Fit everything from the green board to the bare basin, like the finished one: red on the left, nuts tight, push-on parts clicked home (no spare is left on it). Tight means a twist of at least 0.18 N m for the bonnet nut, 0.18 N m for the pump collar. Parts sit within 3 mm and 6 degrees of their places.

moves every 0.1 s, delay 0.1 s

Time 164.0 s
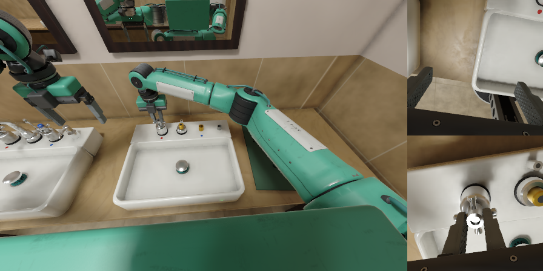C550 R446610367500600501599500512021e535565339 L410569326500600499600500507110e344544267

R502501498
R502497498
R502496498
hold
hold
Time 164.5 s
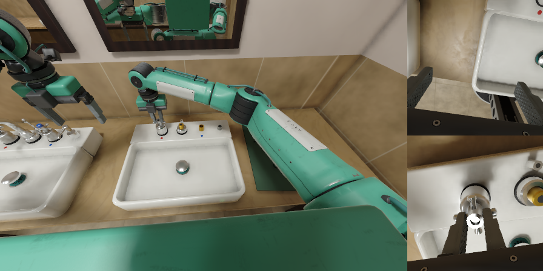C550 R446610366500600500599500512021e536565338 L411569325500600499600500507110e345543266

R502498498500500500500
hold
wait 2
R502498498500500500515
hold
hold
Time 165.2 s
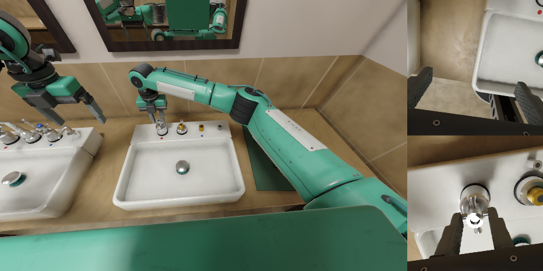C550 R446610366500600500599500512036e536565338 L411569325500600499600500507110e344544266

hold
R501496500
R503487500
R512481500
R531482502500500500500
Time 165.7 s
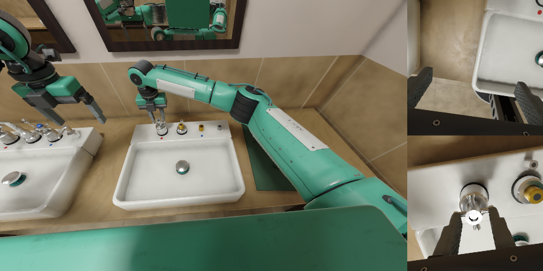C550 R448606367500600500599500512036e537563339 L411569325500600499600500507110e345544266

R548487505
R557494506
R558500506500501500496e552504505
R557503505e551503502
R556504505
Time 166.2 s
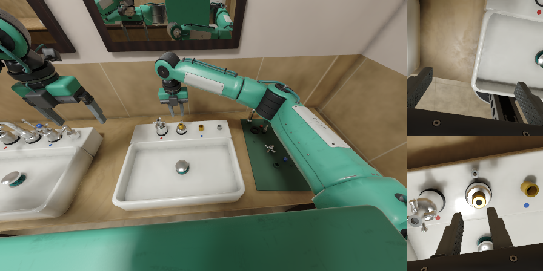C550 R475603370500600501599500511032e563564342 L411569325500600499600500507110e344544266

R557504505
R557505505
R558505506
R557505506e545502489
R557505505e544501487
